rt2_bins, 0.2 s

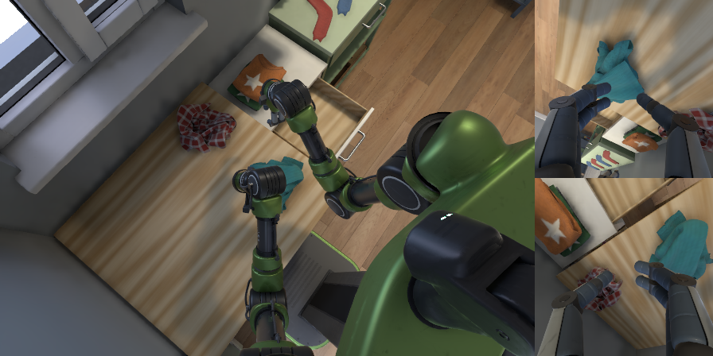R 485 -309 972, 9 1 -100, -89 45 -8, 30, tips 0 -24 146, 12 23 146, -12 24 146. L 374 -106 925, -7 -26 -96, 89 42 -18, 35, tips 0 26 145, 12 -26 147, -12 -26 147. Base. Camera 210 106 1918, 15 -24 -96, -79 -61 3

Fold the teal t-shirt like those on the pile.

0 128 128 128 128 128 128 193 128 128 128 128 128 128 128 128 128 128 132 121 122 146 145 184 128 128 128 128 128 128 128 128 128 128 128 128
